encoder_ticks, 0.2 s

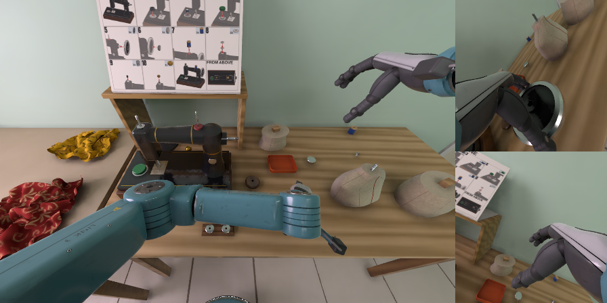R joints 107 76 -70 130 63 -67 72, 525 -266 358, 37 28 -89, 93 -14 34, 85, tips 15 -3 125, 24 97 126, 6 97 126. L joints 68 -12 -87 93 20 -86 69, 401 -194 68, 5 -2 -100, -87 49 -5, 96, tips 15 24 117, 22 -111 121, 4 -110 124. Torso joints 223. Base. Head 0 46. Camera 185 0 538, 70 0 -72, 0 -100 0
3262,2911,1246,3530,2763,1291,2865,85,15,-3,125,24,97,126,6,97,126,2824,1915,1058,3104,2271,1066,2830,96,15,24,117,22,-111,121,4,-110,124,223,0,0,2048,2048,2569

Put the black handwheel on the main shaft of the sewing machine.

3263,2893,1251,3510,2827,1270,2926,96,15,-12,123,24,104,125,6,106,125,2926,1932,1067,3168,2363,1002,2900,96,13,8,122,20,-86,127,5,-97,125,225,0,0,2048,2049,2569
